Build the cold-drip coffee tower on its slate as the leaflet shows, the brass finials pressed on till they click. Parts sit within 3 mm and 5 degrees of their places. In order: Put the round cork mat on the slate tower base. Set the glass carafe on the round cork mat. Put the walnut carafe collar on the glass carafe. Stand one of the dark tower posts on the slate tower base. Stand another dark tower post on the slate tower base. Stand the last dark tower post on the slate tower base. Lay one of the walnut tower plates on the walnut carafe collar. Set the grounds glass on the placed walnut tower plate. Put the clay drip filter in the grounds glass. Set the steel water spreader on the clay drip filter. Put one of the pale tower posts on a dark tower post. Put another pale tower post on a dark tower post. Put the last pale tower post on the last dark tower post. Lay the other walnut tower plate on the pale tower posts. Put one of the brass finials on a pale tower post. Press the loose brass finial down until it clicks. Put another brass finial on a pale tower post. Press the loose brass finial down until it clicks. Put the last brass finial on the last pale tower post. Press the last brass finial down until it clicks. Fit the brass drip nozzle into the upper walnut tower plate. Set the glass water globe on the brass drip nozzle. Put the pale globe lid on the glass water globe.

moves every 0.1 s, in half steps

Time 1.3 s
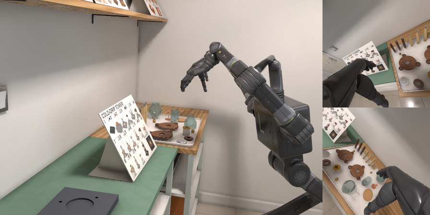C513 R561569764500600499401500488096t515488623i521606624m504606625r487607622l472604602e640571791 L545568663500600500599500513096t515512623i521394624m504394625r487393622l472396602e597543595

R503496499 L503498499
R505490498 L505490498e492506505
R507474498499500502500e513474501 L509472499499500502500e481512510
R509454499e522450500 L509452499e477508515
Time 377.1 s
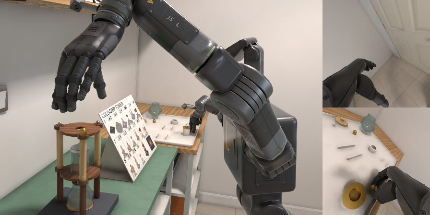C513 R556640727499600504487496599010t514533624i524559626m506556625r491540564l479540558e616599645 L466529397500600500544500590096t515512623i521394624m504394625r487393622l472396602e542526415

R497458497t502519494i497488496m500491496r500500497l501500498
R497432492i497487496l501501498e497484507
R488416476500496500500r500500497l500500498e501488503
R474412451500488500500t502519493r499500497l500500498
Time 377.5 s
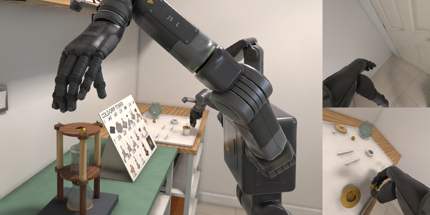C513 R555629725499600504486496599009t514533624i524559626m506555625r491540561l479540555e616597646 L466528397500600500544501590096t515512623i521394624m504394625r487393622l472396602e541526415

R460420431500482500500
R454434415501480498500r500501497l500501498
R448448409498478499500e502494501
R445458404498476499500e497502501
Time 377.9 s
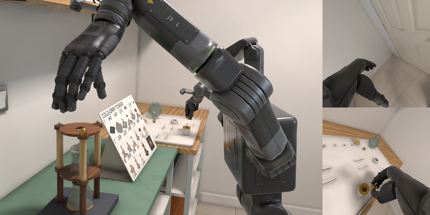C513 R546615710499600504473496596009t514533624i524559626m506556625r490541558l479540552e618595646 L466529397500600500544501590096t515512623i521394624m504394625r487393622l472396602e542526414

R444464401498476499500r499501499l500501499
R443466398498476499500
R442470400498476499500
R441472398500474500500r500501499e478498513
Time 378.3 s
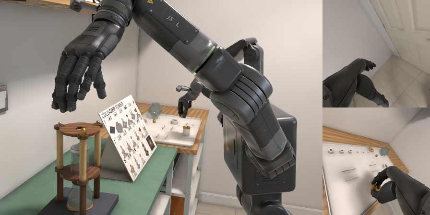C513 R535608690499600504457496590009t514533624i524559626m506556625r490541557l478541551e616593647 L466529397500600500544501590096t515512623i521394624m504394625r487393622l472396602e541526415

R443472398499474502500
R442470400497476501500
R442470400498476499500
R443470398498476499500e447482526
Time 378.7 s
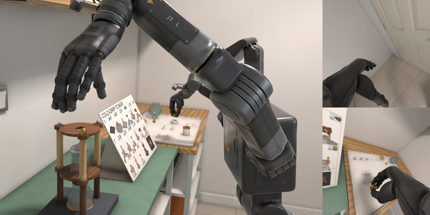C513 R523603669498600504442496581009t514533624i524559626m506556625r490542556l478541551e609591651 L466529397500600500544501590096t515512623i521394624m504394625r487393622l472396602e542526414

R445472399498476499500e440480526
R444472401498476499500e434474526
R442470400500474500500e426468525
R444472401500474500500e423466521
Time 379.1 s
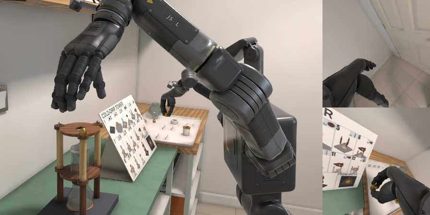C513 R512597649498600503429496570009t514533624i524559626m506556625r490542556l478541551e596586656 L466528397499600500544501590096t515512623i521394624m504394625r487393622l472396602e542526415

R445470399500476500500e413462520
R445468399497476501500
R444472401498476499500
R444470401500476500500
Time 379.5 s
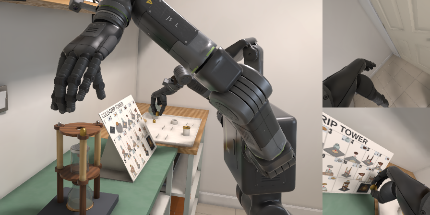C513 R500591628497600502418496557009t514533624i524559626m506556625r490542556l478541551e577577659 L466529397500600500544500590096t515512623i521394624m504394625r487393622l472396602e541526415

R444472401500476500500
R446470402499476502500
R447470400497476501500t503518494i497487495r500501499
R447470400500476500500e407452470
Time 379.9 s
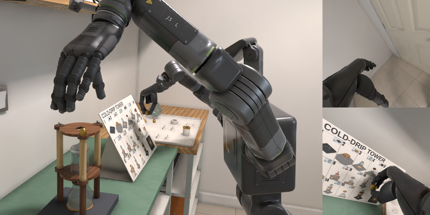C513 R489586608497600502409496542009t515533624i524559626m506556625r490542556l478541551e556568656 L466529397500600500544500590096t515512623i521394624m504394625r487393622l472396602e541526415

R444472401500474500500e408450460
R446470402499474502500e418454457
R446470402497476501500
R446470402499476502500
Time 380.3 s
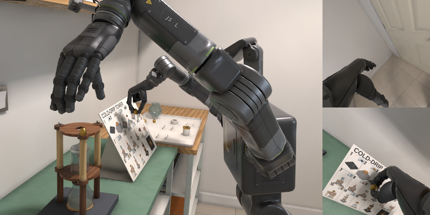C513 R477580588497600501403497525009t515533624i524559626m506555625r490543556l478541551e538558647 L466529396500600500544500590096t515512623i521394624m504394625r487393622l472396602e541526414

R446470402499476502500
R448470402499476502500
R448470402500476500500e436466432
R448470402499476502500
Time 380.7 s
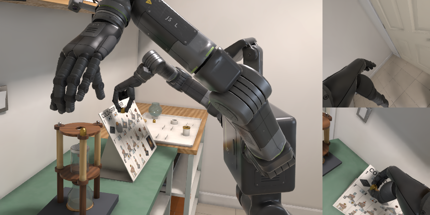C513 R465575567497600501400497509009t515533624i524559626m506555625r490543556l478541551e523552634 L466529396500600500544500590096t515512623i521394624m504394625r487393622l472396602e542526414

R446470402499476502500
R447472404499476502500
R445472404499476502500
R445470404499476502500
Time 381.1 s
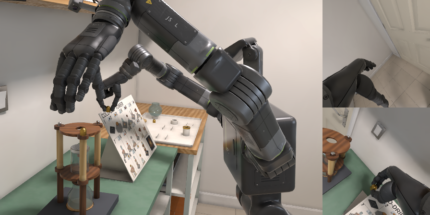C513 R454569547497600500400497491009t515533624i524559626m506555625r490543556l478541551e512547618 L466529396500600500544500590096t515512623i521394624m504394625r487393622l472396602e542526414

R446468402499476502500e462482410
R447470404499476502500e469482409
R447470404499476502500t501519493i498486494m499493496
R446470406499476502500
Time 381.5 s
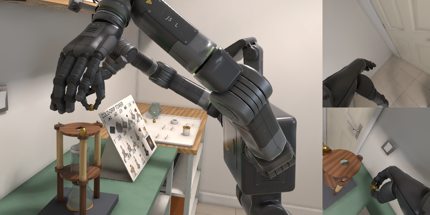C513 R442564526497600500403497474009t515533624i524558626m506555625r490543556l478541551e504544598 L466529396500600500544500590096t515512623i521394624m504394625r487393622l472396602e542526414

R445472404499476502500
R445476405499476504500
R448486409499476504500
R453502417499478502500e512502365
